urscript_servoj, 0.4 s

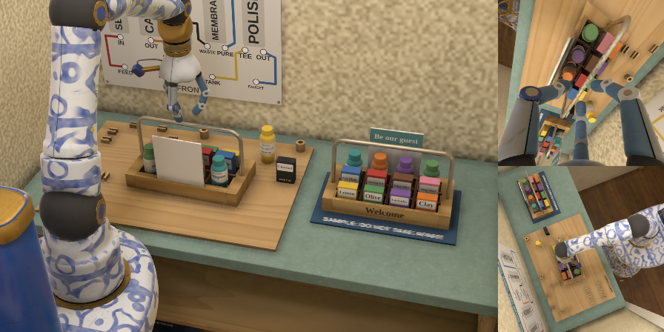R joints -6 21 -14 97 6 63 -6, 513 -38 212, 0 0 -100, 100 -6 0, 36, tips 0 -26 147, 22 13 146, -23 13 147. Torso joints 537. Base. Camera -830 -599 1091, 78 24 -58, 27 -96 -3
servoj([-0.1118, 0.3600, -0.2474, 1.6990, 0.0994, 1.0919, -0.1079])
rq_move(190)
set_thumb([0.000, -0.026, 0.147])
set_index([0.022, 0.013, 0.146])
set_middle([-0.023, 0.013, 0.147])
set_torso([0.537])
set_base([0.000, 0.000, 0.0000])

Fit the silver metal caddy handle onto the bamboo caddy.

servoj([-0.1537, 0.0871, -0.2512, 1.9495, 0.0258, 1.1109, -0.0493])
set_index([0.022, 0.013, 0.147])
